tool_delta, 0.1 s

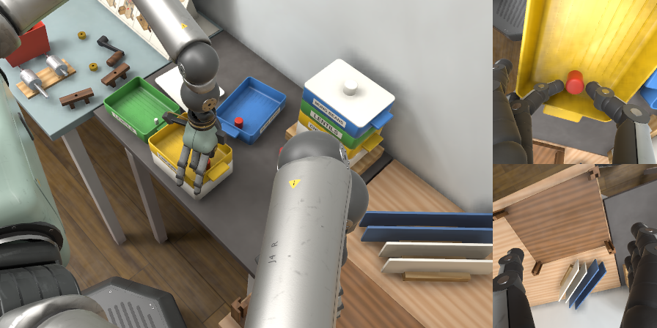R 116 725 274, 0 100 0, -47 0 88, 126, tips 0 -75 145, 23 74 147, 0 74 147, -23 74 147. L -74 938 622, 0 100 -1, 45 1 89, 26, tips 0 23 145, 23 -79 144, 0 -21 146, -23 -80 144. Base. Camera 1028, 2 84 55, 100 -2 0

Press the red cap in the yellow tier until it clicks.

R500500500 L500500500500500500503t500501500i500487493m500499500r500487492 B500500500
